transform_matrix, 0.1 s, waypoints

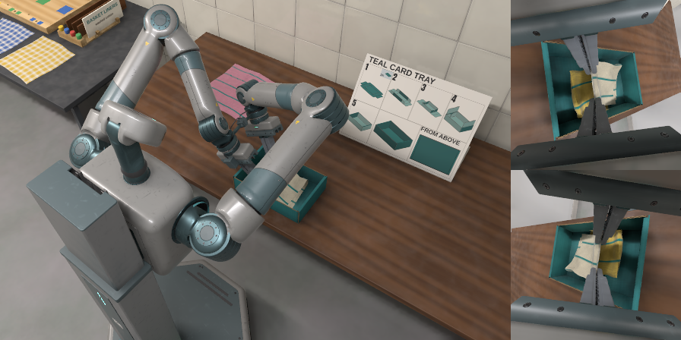R 481 -126 60, -17 -53 -83, -4 85 -53, 3. L 397 -130 60, 22 -50 -84, 4 -85 52, 3. Base. Camera -333 -737 1257, 48 42 -77, 62 -78 -4
right matrix: -0.985 -0.042 -0.165 0.481 0.052 0.848 -0.527 -0.126 0.163 -0.528 -0.833 0.060; gripper: 0.003
left matrix: 0.975 0.043 0.219 0.397 0.150 -0.851 -0.504 -0.130 0.164 0.524 -0.836 0.060; gripper: 0.003
base: 0.000 0.000 0.000

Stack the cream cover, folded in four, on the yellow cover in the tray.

right matrix: -0.986 -0.040 -0.163 0.481 0.055 0.839 -0.541 -0.107 0.159 -0.542 -0.825 0.042; gripper: 0.004
left matrix: 0.976 0.046 0.213 0.395 0.154 -0.839 -0.522 -0.111 0.155 0.543 -0.826 0.042; gripper: 0.005
base: 0.000 -0.001 0.000
